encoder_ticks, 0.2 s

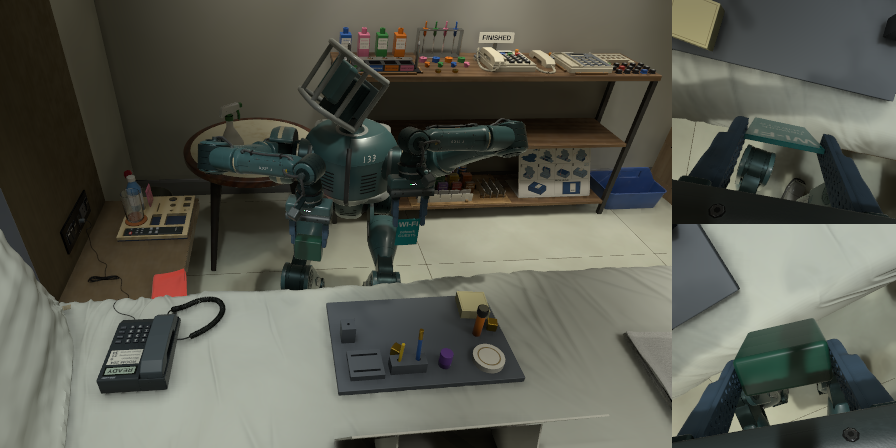R joints 115 26 -90 93 112 -99 -107, 437 -78 757, 2 0 -100, -7 -100 0, 70. L joints 141 43 -107 113 117 -92 77, 388 174 808, 24 6 -97, 21 -98 -1, 59. Torso joints 14. Base. Camera 1447 49 1547, -81 -5 -59, -9 100 4
3354,2345,1021,3108,3325,925,831,70,3657,2542,835,3338,3377,1000,2927,59,14,0,0,2048

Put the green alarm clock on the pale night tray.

3369,2415,1063,3174,3354,878,690,66,3657,2542,835,3338,3377,999,2927,57,14,0,0,2048
